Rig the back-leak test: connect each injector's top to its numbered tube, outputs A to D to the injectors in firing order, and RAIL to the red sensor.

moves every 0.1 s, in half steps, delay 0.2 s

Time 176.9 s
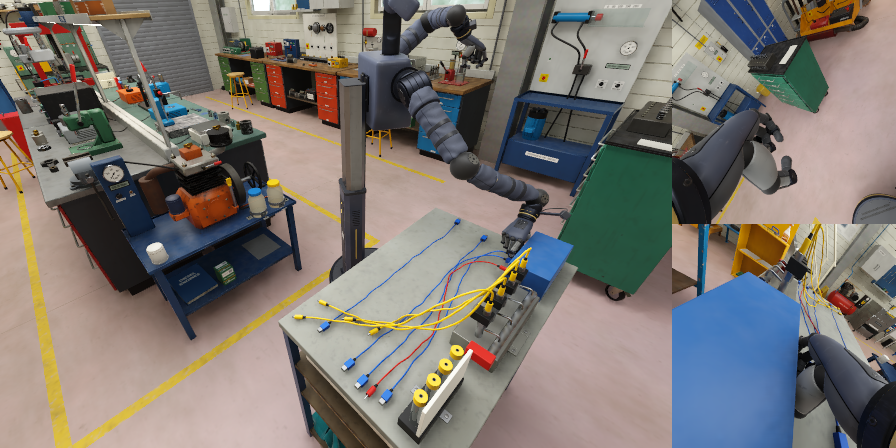C537 R657701455495598479422483440008t516530605i517571608m506536582r490541559l478541553e607625487 L646572609500600500402500481013t517473606i517433607m506457574r490460566l479461560e614532685

R493506505499500501500
hold
Ri500500501
hold
hold
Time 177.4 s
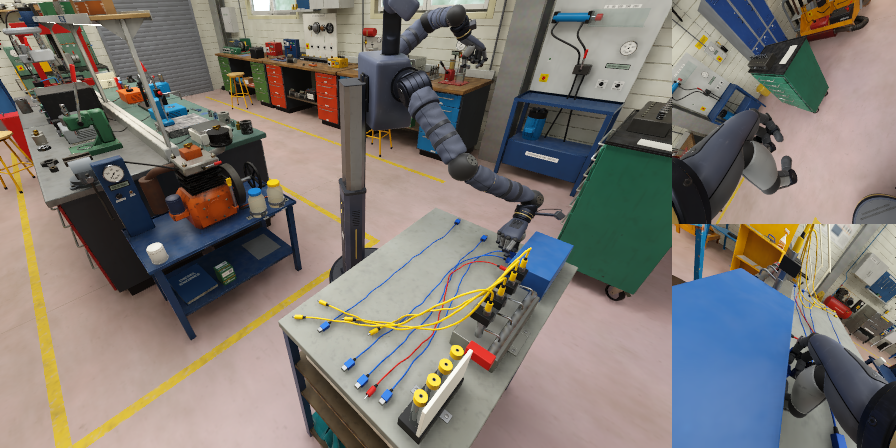C537 R654702457491597476423478440009t517530605i517570608m506537580r490541560l478541555e607626488 L646572609500600500402500481013t517473606i517433607m506457574r490460566l479461560e614532685

Rt501502501i501494499m500507494r500499506l501498505
hold
Ri501494499
Ri500499500l500500501
Rt500501500
Rt500501500
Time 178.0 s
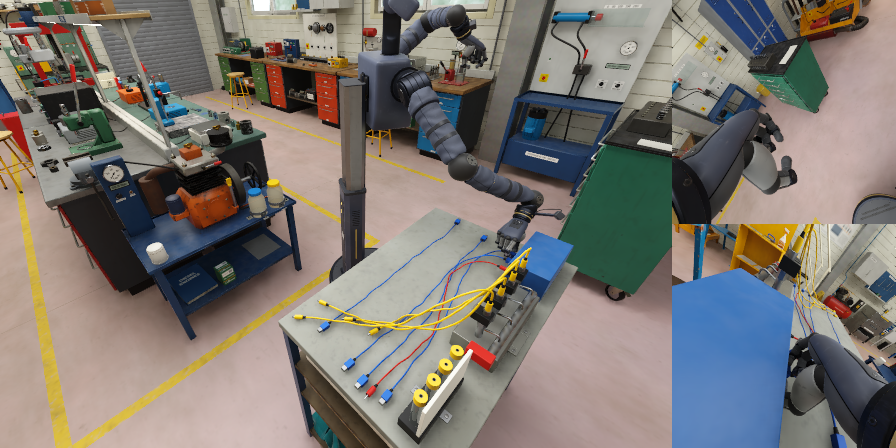C537 R654702457491597476423478440008t518532606i518565608m506544574r490540566l479539560e606626488 L646572609500600500402500481013t517473606i517433607m506457574r490460566l479461560e614532685

Rt500502500
Rt500503500
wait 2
Rt501509494i502487494m500500499r500500499l500500499
Rt503521486i505476485m500500497r500500497l501500497
Rt504526481i506473481m500500497
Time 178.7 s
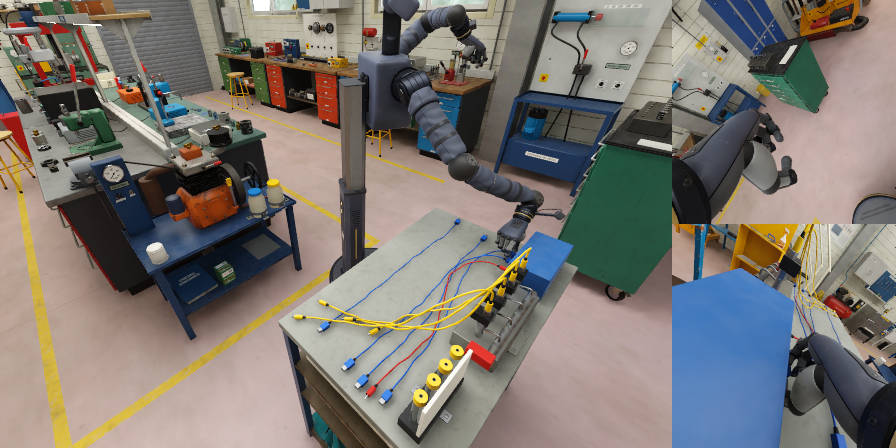C537 R654702457491597476423478440005t517534607i517566608m506544574r490540566l479539560e606626488 L646572609500600500402500481013t517473606i517433607m506457574r490460566l479461560e614532685

Rt503523484i505477484m500500497r500500497l501501497
Rt504526482i506474482m500500497r500500497l501501497
Rt504528479i506472479m500500497
Rt505529477i507471477m500500497r500501497l500500498
Rt505530476i507469476m500500497l500500498
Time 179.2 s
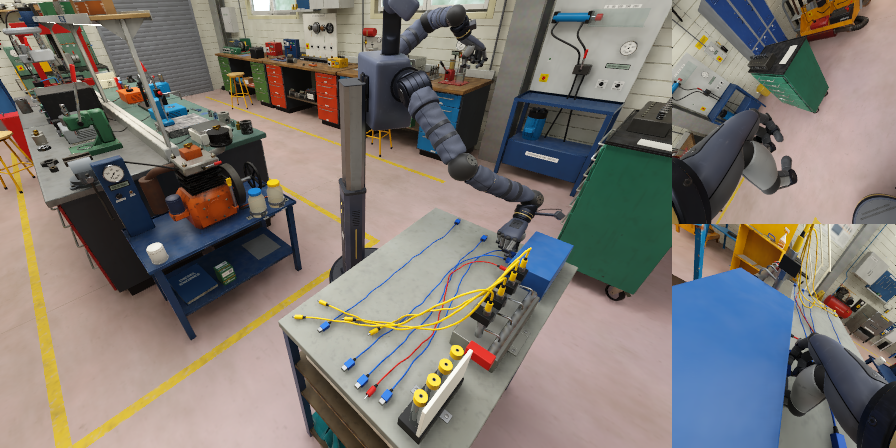C537 R654702457492597476423479440004t518535606i518564608m506544569r490540561l479540555e606626488 L646572609500600500402500481013t517473606i517433607m506457574r490460566l479461560e614532685

Rm500500497r500501497l500500498
Rm499495506
Rm499496506
Rm500496507
Rm500496507
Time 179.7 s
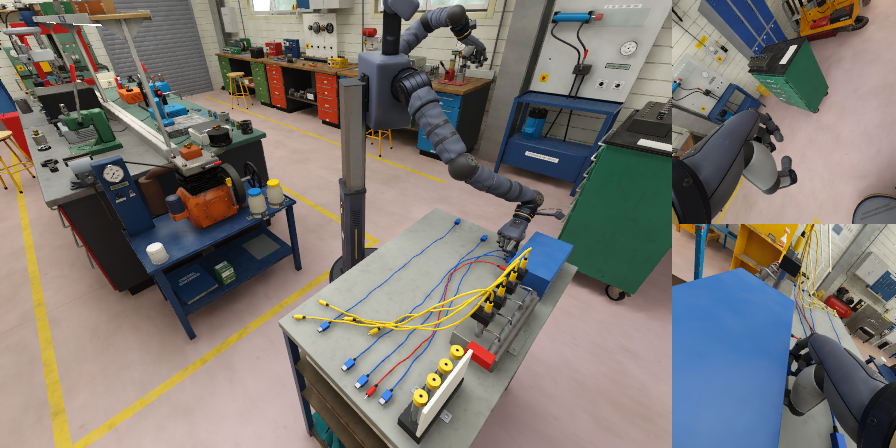C537 R654702457492597476423479440003t518536606i518565608m506542567r490541558l479540552e606626488 L646572609500600500402500481013t517473606i517433607m506457574r490460566l479461560e614532685

Rm500496507
Rm500497507
hold
hold
hold
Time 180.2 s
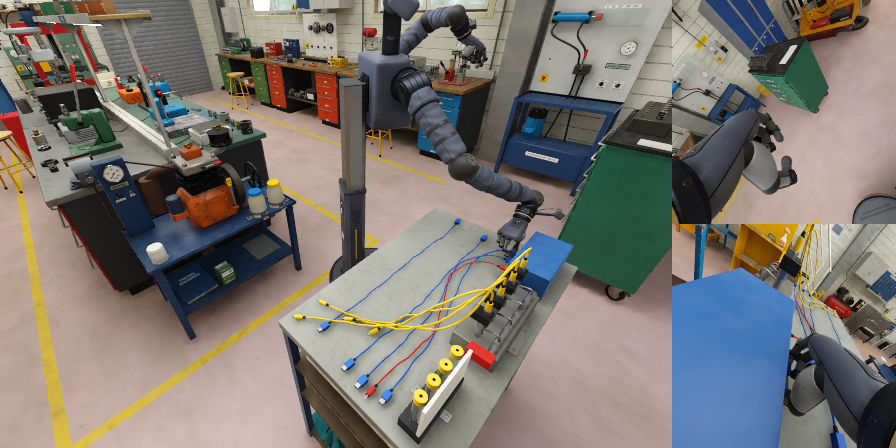C537 R654702457492597476423479440000t518536606i518565608m506535579r490541557l479540552e606626488 L646572609500600500402500481013t517473606i517433607m506457574r490460566l479461560e614532685

Rm500498505
Rm500498507
Rm500498508
Rm500500509
R500502494
R505502491m500504506
R511502488
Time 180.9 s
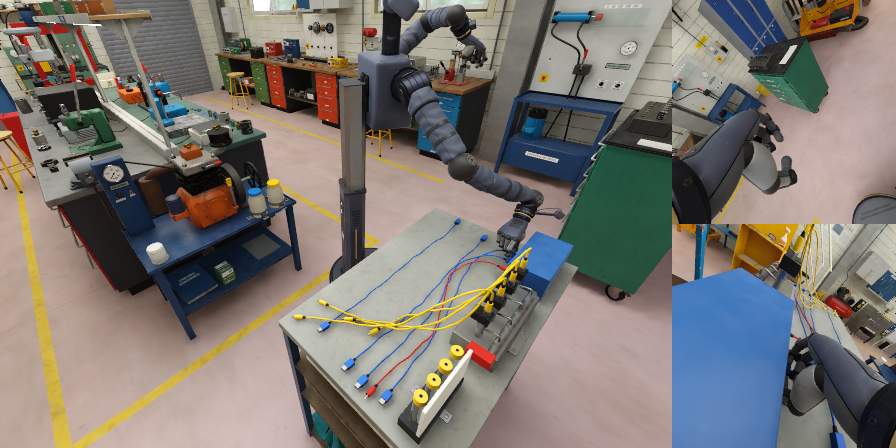C537 R654702457492597476423479440000t518536607i518565608m506531586r490541557l479540552e606626488 L646572609500600500402500481013t517473606i517433607m506457574r490460566l479461560e614532685

R517500483
R521500479m500502495
R521502476m500503493
R520502478m500503493
hold
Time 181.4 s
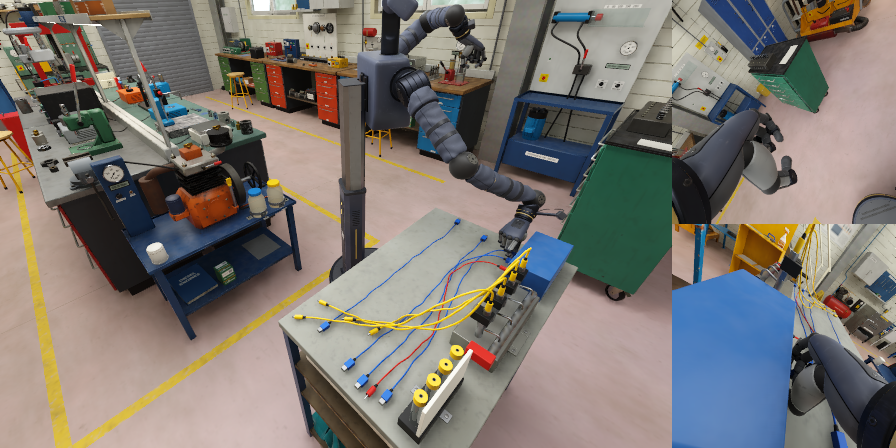C537 R656702457492597476423478440000t517537606i518566608m506533584r490541557l479540552e609626490 L645572610500600499402500481013t517473606i517433607m506457574r490460566l479461560e614532685

Rm500501504
Rm501499509
hold
Rm500499507
R515504484m499500510
R511502488m498501511
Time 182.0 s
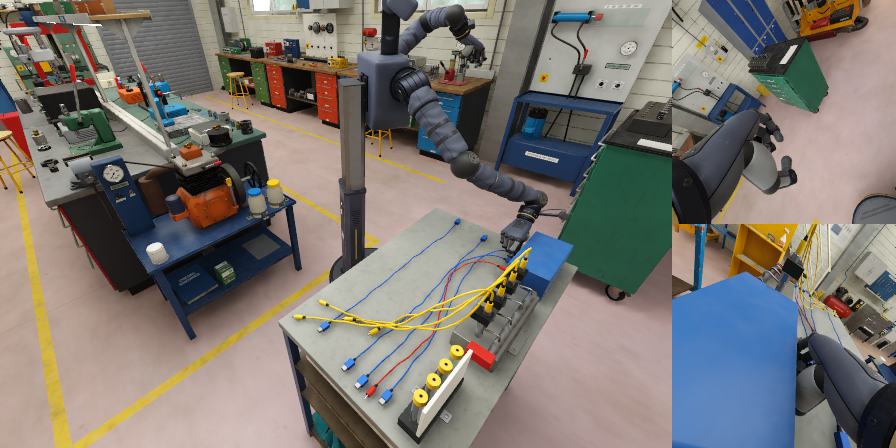C537 R656702456492597476422479441000t516538606i517567608m507533580r490541557l479540552e610626490 L645572610500600499402500481013t517473606i517433607m506457574r490460566l479461560e614532685

R501500496500500500500m499503513
R497500500m500506514
R497502500m501508512
hold
hold
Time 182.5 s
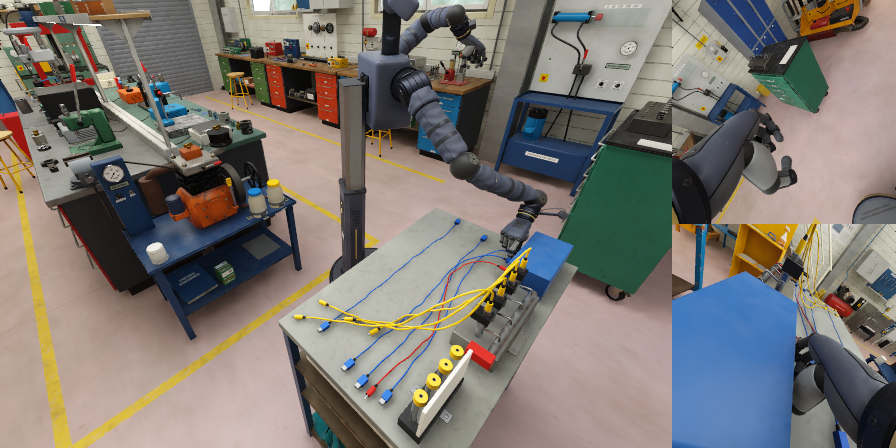C537 R656701456492597476422479441000t517539606i518567609m505530586r490541557l479540552e608626489 L647572609500600500402500481013t517473606i517433607m506457574r490460566l479461560e614532685

Rt502515490i503480490m500501499
Rt499500500i500499500m499499498
Rt499499500i499502500
Rt499497500i497503500m500498499
Rt500496501i499504500
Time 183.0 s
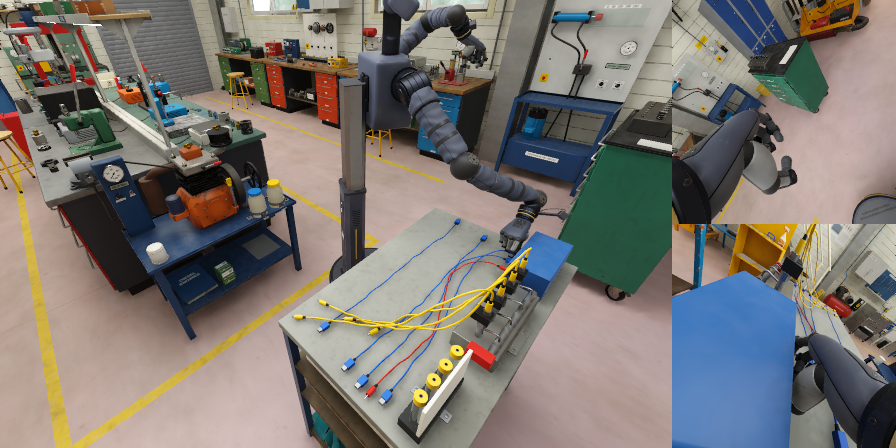C537 R656701456492597477422479441000t519538606i521567609m505533588r490541557l479540552e608626489 L646572609500600500402500481013t517473606i517433607m506457574r490460566l479461560e614532685

Rt499490500i498505499m501502496r500500502l500500502
Rt499490501i498505499m501508491r500500504l500499503
Ri498504498m501511489r500499503l500499503
Rt500496500m500510492r500500502l500500505
Ri499500500m500505497r500500502
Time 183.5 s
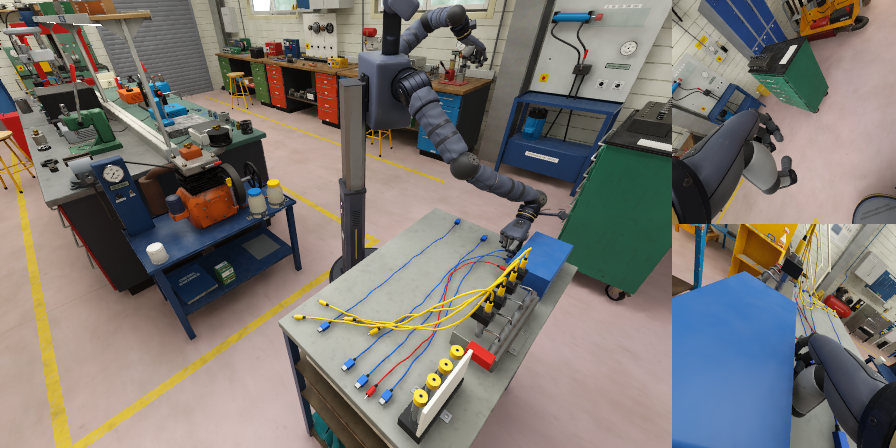C537 R656701456491597476422478441013t517528607i517573608m506537580r490541560l478539555e608626489 L646572609500600500402500481013t517473606i517433607m506457574r490460566l479461560e614532685

R499496501i499499500r500500502
R499490504500498500500i500498500r500500502
R495484509501494501500i500497500r500500502l501500501
R492476515503490500500i500496500r500500502
R487472523503484500500r500500502
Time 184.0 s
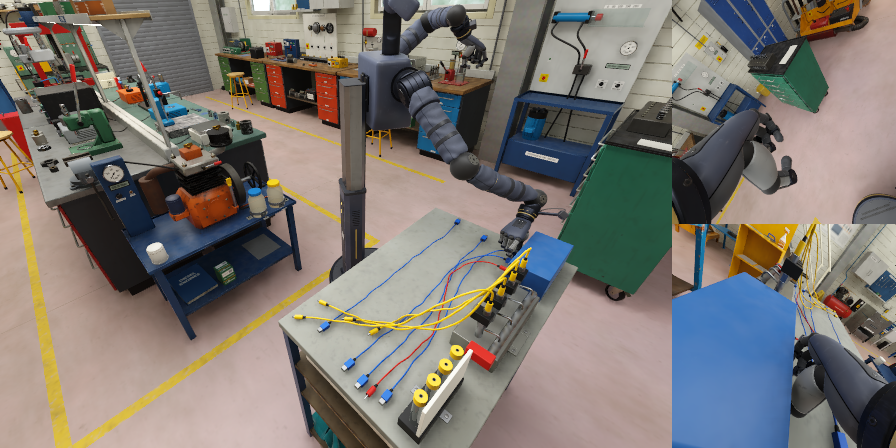C537 R656701456492597476423479440019t517525606i516573607m506544575r490541563l478539559e608626488 L646572609500600500402500481013t517473606i517433607m506457574r490460566l479461560e614532685

R482472535504474501500i500498500
R476476548504462501500e458470457
R470482559507452501500
R463490566507446501500
R461496572509442502500
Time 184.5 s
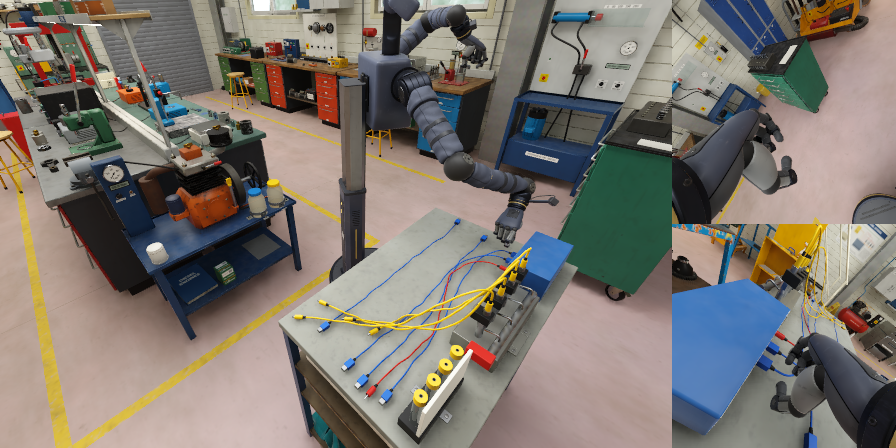C537 R651693466497598478441481422017t517525606i517569607m506544575r490541565l479539560e596619477 L646572609500600500402500481013t517473606i517433607m506457574r490460566l479461560e614532685

R461498575509440502500
R462498573510440501500
R462498573510440501500
R462498573509440502500
R462498570509440502500
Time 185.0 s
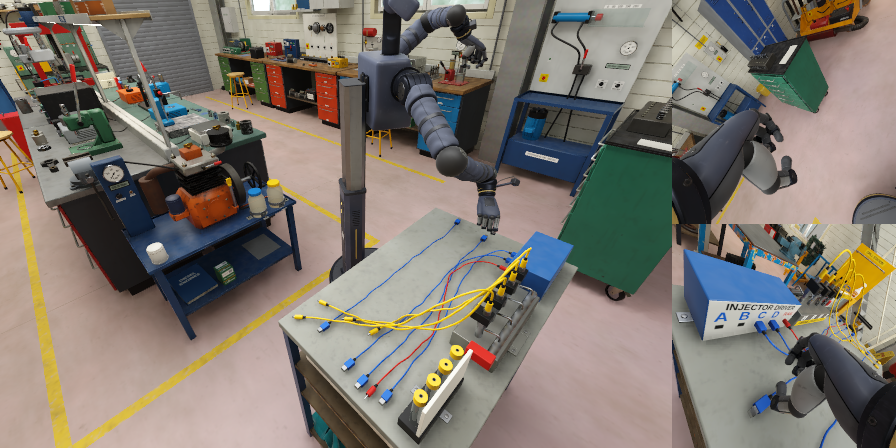C537 R641692486506599487491487401017t517525606i517569607m506544575r490541565l479539560e588610470 L646572609500600500402500481013t517473606i517433607m506457574r490460566l479461560e614532685

R462498570509440502500
R462498570509442502500
R465500570508442499500
R468508563508446499500
R473518551507452501500e498492496
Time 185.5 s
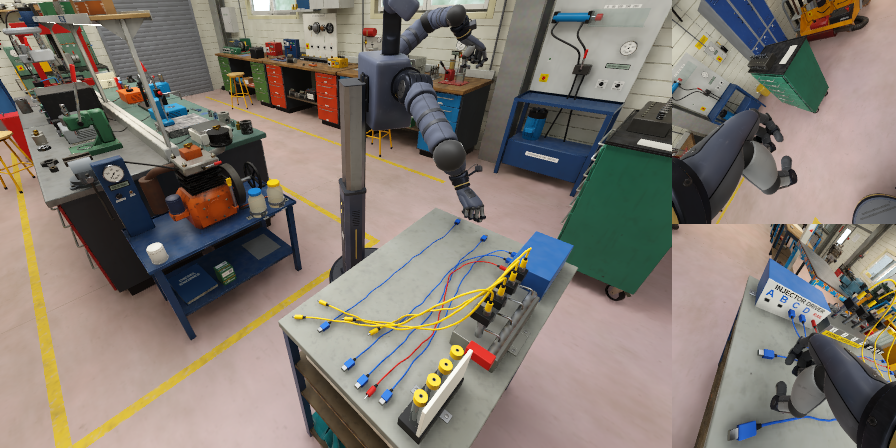C537 R632692504508600497541494409017t517525606i517569607m506544575r490541565l479539560e585605467 L646572609500600500402500481013t517473606i517433607m506457574r490460566l479461560e614532685

R480524538507460501500
R489528525504472501500
R494528513503482500500
R498522506503490500500
R497514500
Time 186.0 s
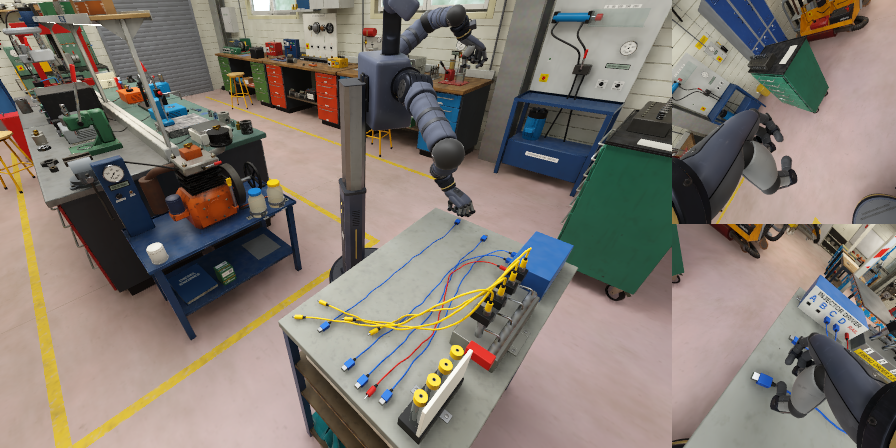C537 R626697517507600507575499434017t517525606i517569607m506544575r490541565l479539560e583605467 L646572609500600500402500481013t517473606i517433607m506457574r490460566l479461560e614532685

R499508499
R500502500500500500500
hold
hold
R500512500500498500500
R503526500
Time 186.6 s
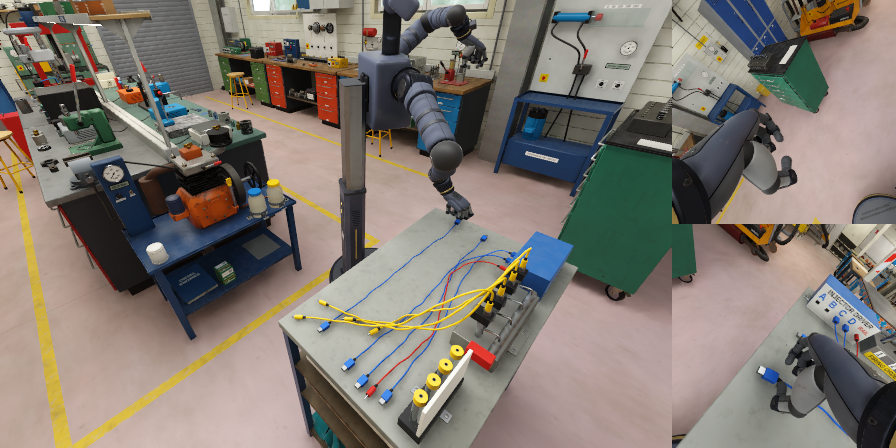C537 R626700518507599508577500436017t517525606i517569607m506544575r490541565l479539560e583606467 L646572609500600500402500481013t517473606i517433607m506457574r490460566l479461560e614532685

R500536500499498499500
R500538500
R500532500
R500522500
R500512500
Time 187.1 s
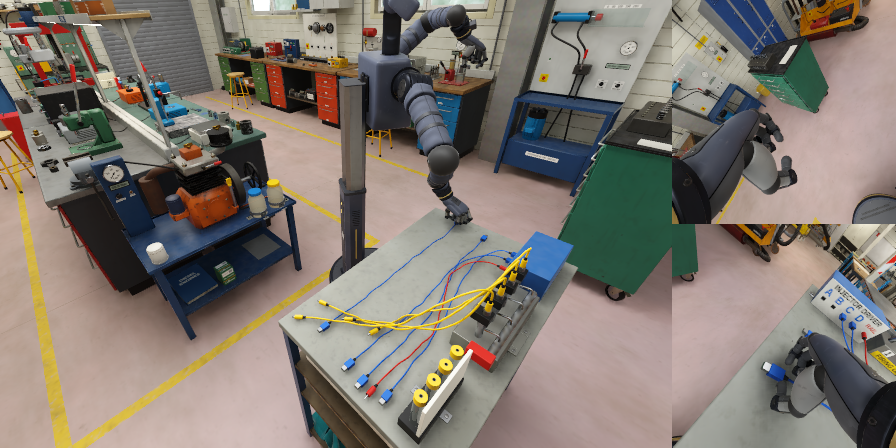C537 R626708517507599507578499438017t517525606i517569607m506544575r490541565l479539560e581612470 L646572609500600500402500481013t517473606i517433607m506457574r490460566l479461560e614532685

hold
hold
hold
Rt501503501i501496501
hold
Ri501495500
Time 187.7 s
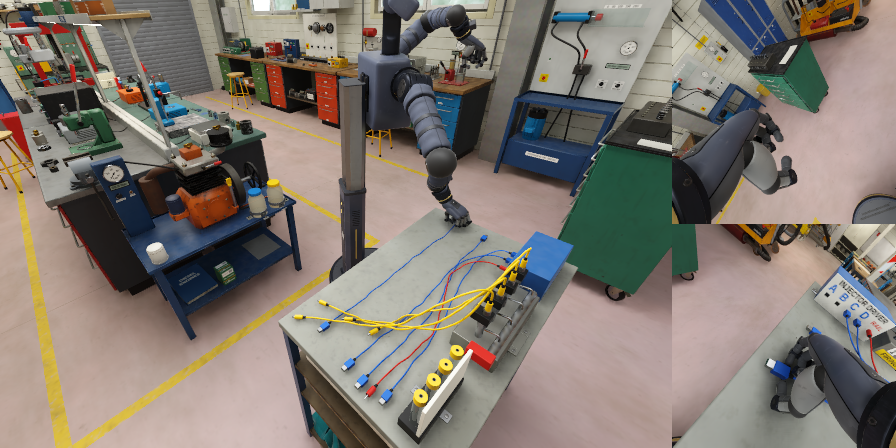C537 R626710518507599507578499437016t517525606i517569607m506544575r490541565l479539560e581613470 L646572609500600500402500481013t517473606i517433607m506457574r490460566l479461560e614532685

Rt500503500i500495500
Ri500495500
Rt500503500i500495500
Rt500503500i500495500
Rt500499500i500499500
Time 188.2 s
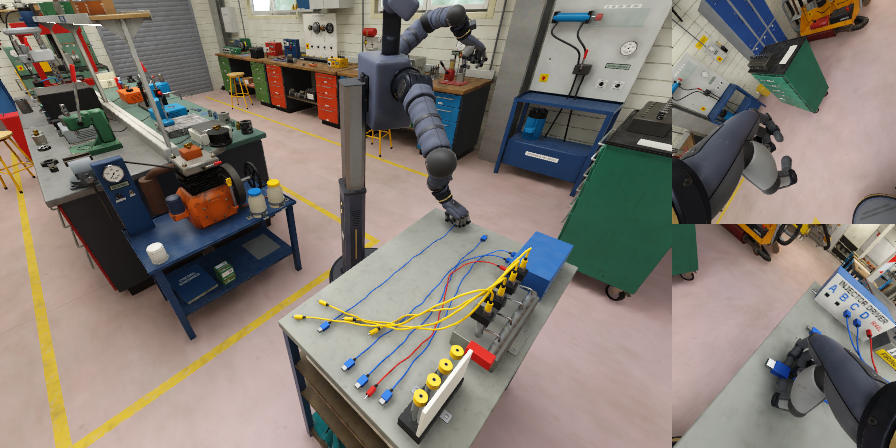C537 R626710518507599507578499437009t517529606i518562608m506544575r490541565l479539560e581613470 L646572609500600500402500481013t517473606i517433607m506457574r490460566l479461560e614532685

Rt501512495i502489493m500500498r500500499l500500499
Rt503524486i505478484m500500497r500500497l500500497
Rt505532479i507472476m500500497
Rm500500497r500500497l501500497
Rt505532477i508470474m500500497r500500497l501501498
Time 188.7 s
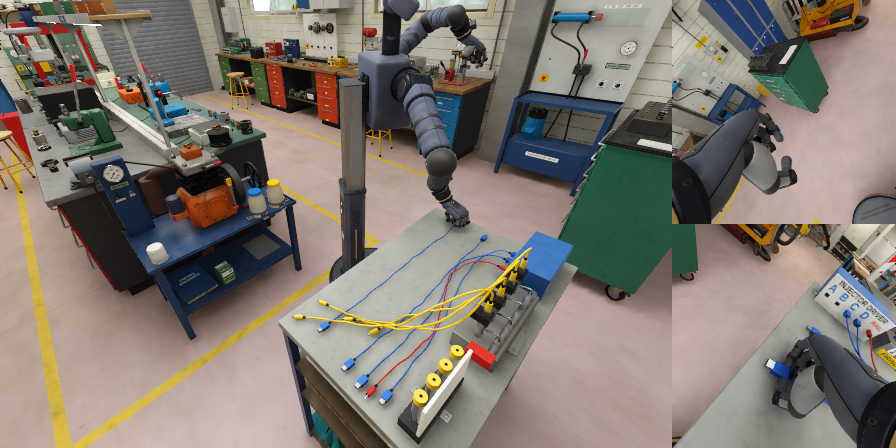C537 R626710518507599507578499437006t517531606i518560608m506544572r490541563l479539558e581613470 L646572609500600500402500481013t517473606i517433607m506457574r490460566l479461560e614532685

Rm500500497l501501498
Ri508468473m500500497r500500497l500500498
R501502499
R501494499m500500497r500501497l500500498
R501484499500504500500
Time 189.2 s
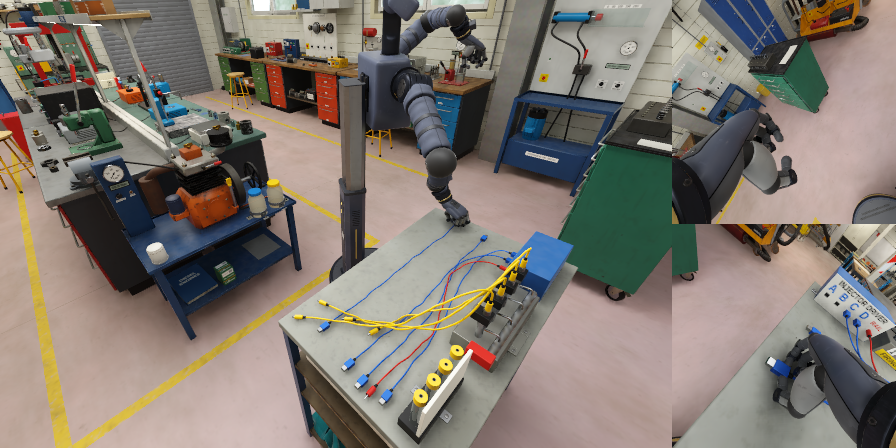C537 R626710518507599507578499438005t518533606i518562608m506544568r490541560l479540555e581613470 L646572609500600500402500481013t517473606i517433607m506457574r490460566l479461560e614532685

R503468497500510500500m500500497l500501498
R504458493500516500500r499501499
R512458481500526500500
R521464468499538499500i508467472m500501499r499501499l500501499
R530474454497548500500
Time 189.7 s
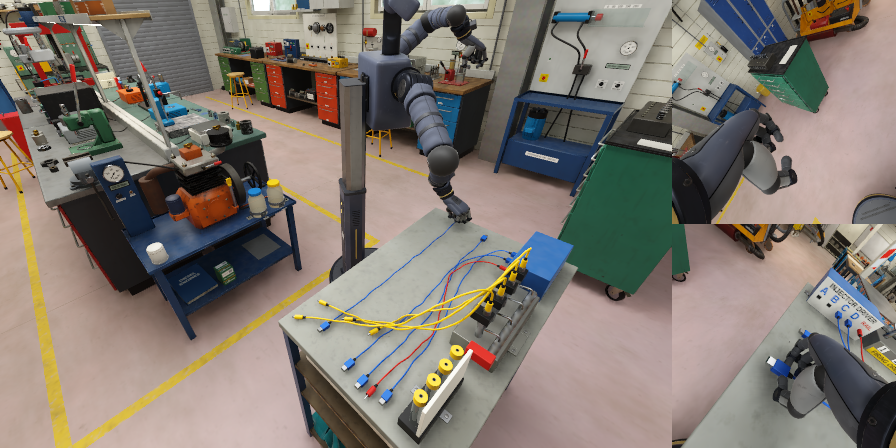C537 R626704517508599507574499432004t518534606i518562608m506544564r490542557l478541552e582610469 L646572609500600500402500481013t517473606i517433607m506457574r490460566l479461560e614532685

R536482444499556501500e517498502
R539486438499560501500e519500503
R539488438497562500500e516506506
R537490440497562500500
R537494440497560500500
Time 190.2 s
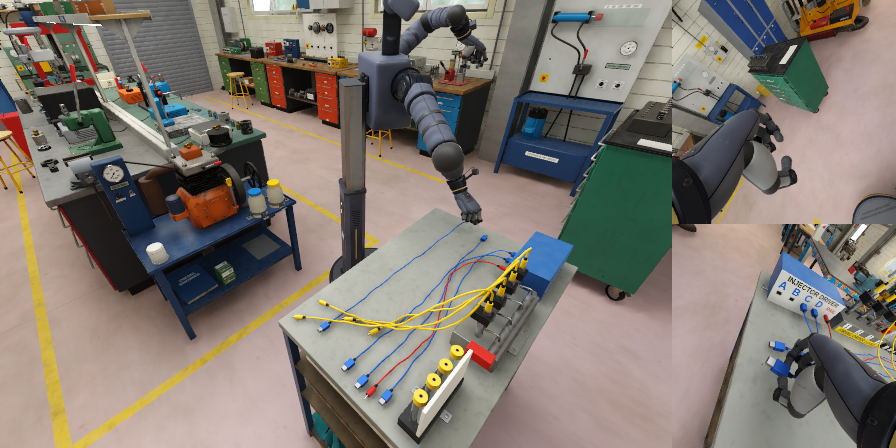C537 R635697502510600501530498405005t518534606i518562608m506545563r490542556l478542551e586608469 L646572609500600500402500481013t517473606i517433607m506457574r490460566l479461560e614532685

R539500438497560500500
R541502438497560500500
R540506439499560501500
R539508441499560501500
R541514445497558500500
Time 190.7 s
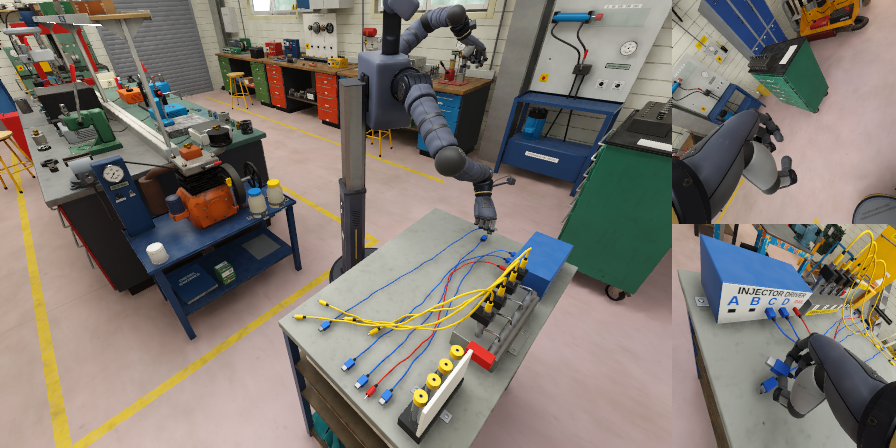C537 R646696485508600494474496404005t518534606i518562608m506545563r490542556l478542551e590615473 L646572609500600500402500481013t517473606i517433607m506457574r490460566l479461560e614532685

R541518451497554500500
R534520458497544500500
R529518467497532500500
R519510479499516499500
R511502488499506499500
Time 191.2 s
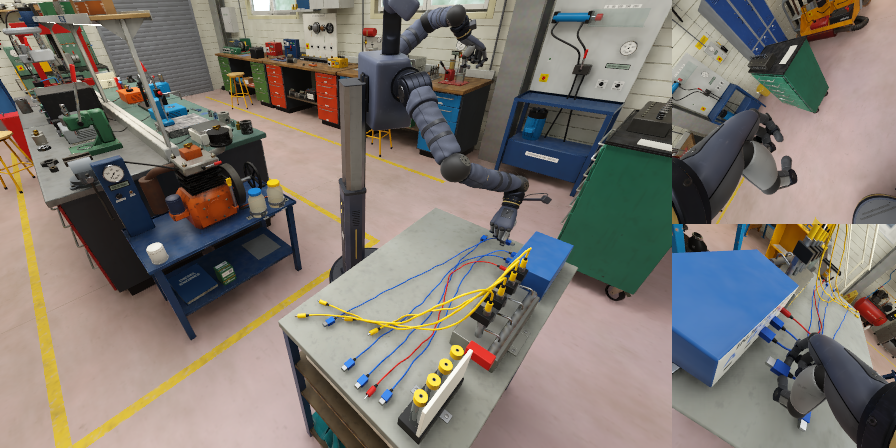C537 R656701471503599490432495427005t518534606i518562608m506545563r490542556l478542551e600625484 L646572609500600500402500481013t517473606i517433607m506457574r490460566l479461560e614532685

R502500494
hold
R500500500
hold
hold
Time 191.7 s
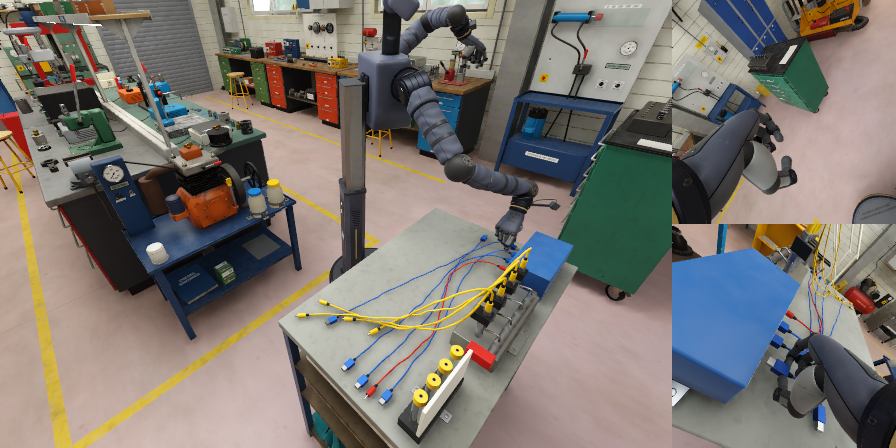C537 R658702469503599489428494431005t518534606i518562608m506545563r490542556l478542551e602625485 L646572609500600500402500481013t517473606i517433607m506457574r490460566l479461560e614532685

hold
R503498497
R508496494
R509494492
R509496492
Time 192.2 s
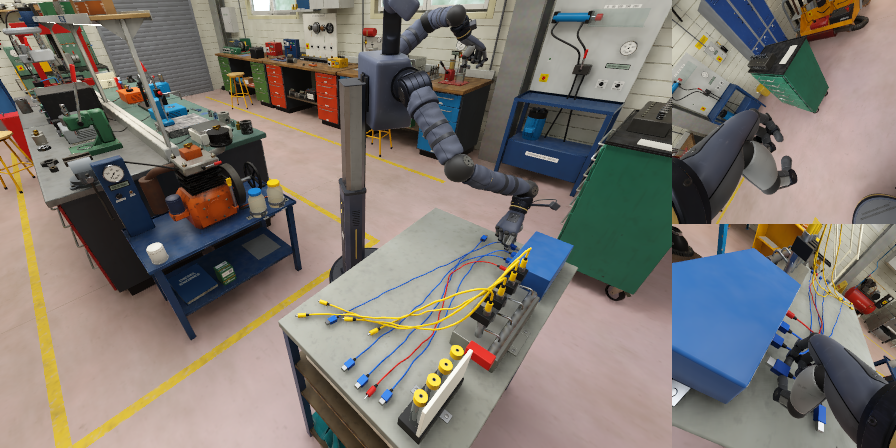C537 R658702468503599489428494431005t518534606i518562608m506545563r490542556l478542551e602625485 L646572609500600500402500481013t517473606i517433607m506457574r490460566l479461560e614532685

hold
hold
hold
R501498499
R504498496501500501500
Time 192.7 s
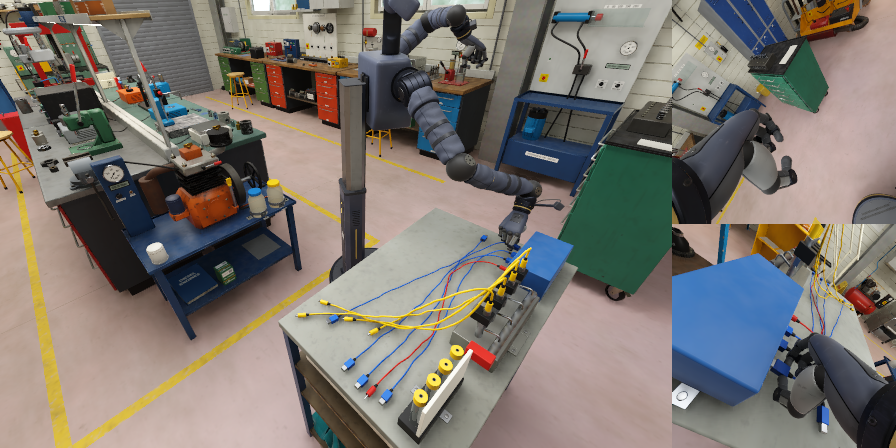C537 R660701467503599489428494431005t518534606i518562608m506545563r490542556l478542551e603625485 L646572609500600500402500481013t517473606i517433607m506457574r490460566l479461560e614532685

R507500493499500504500
R509502492493500507500
R508500494492500509500
R507498495491500508500
R507498495
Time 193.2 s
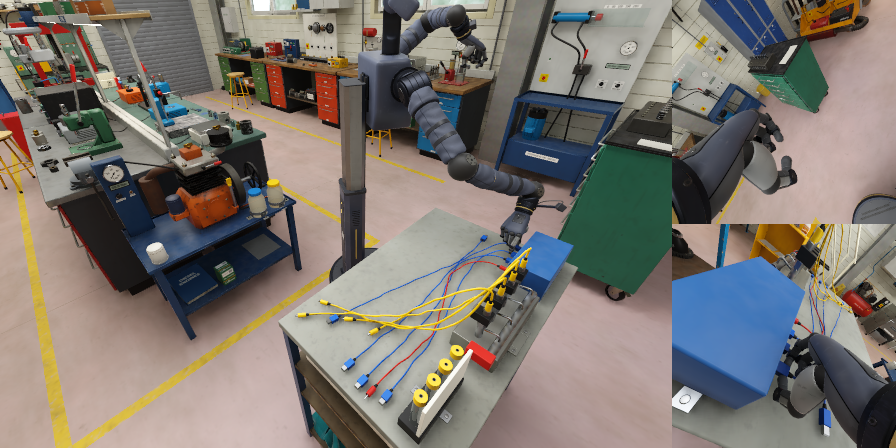C537 R661701466499599488428491431004t518534606i518563608m506545563r490542556l478542551e606625487 L646572609500600500402500481013t517473606i517433607m506457574r490460566l479461560e614532685

Rt503528478i508466471
hold
R505496494500500500500
R505496494
Ri509465470m499495505
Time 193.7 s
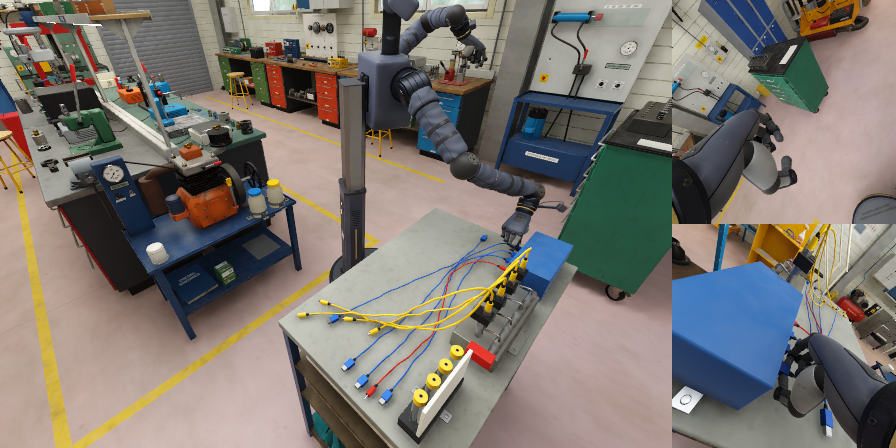C537 R661701466496599484429486431004t518535606i518564609m506545563r490542556l478542551e609626490 L646572609500600500402500481013t517473606i517433607m506457574r490460566l479461560e614532685

Rm499496508
Rm499497508
Rm500497508
Rm500496507
Rm500496507
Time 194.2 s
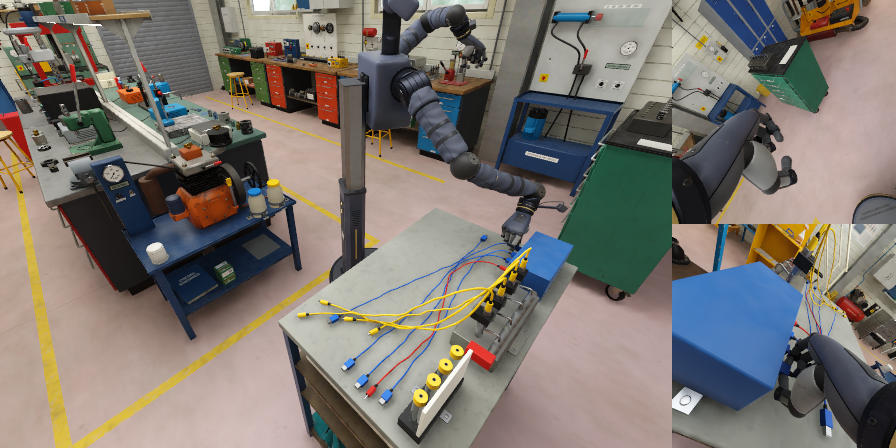C537 R661701465495599484428486432002t517535606i517564609m505540571r490542556l478542551e609626490 L646572609500600500402500481013t517473606i517433607m506457574r490460566l479461560e614532685

Rm500497507
hold
hold
hold
R508498494496508499500
